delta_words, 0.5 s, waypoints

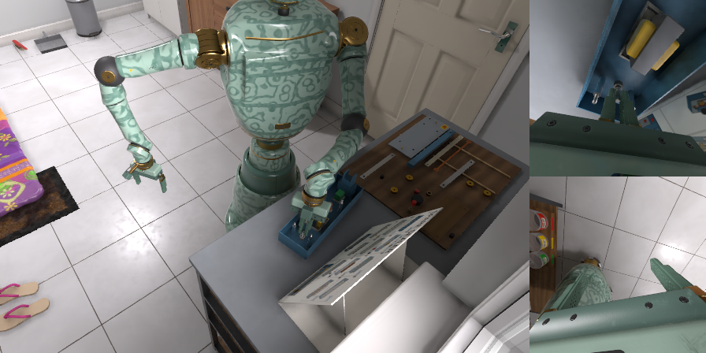R -425 1116 969, 0 100 0, -94 0 35, 110. L 154 949 650, -11 97 -23, 91 1 -42, 9. Base. Camera 1798, 2 73 68, 100 -3 0

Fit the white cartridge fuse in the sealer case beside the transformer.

R right 0 L down 13 close 9 B500500500
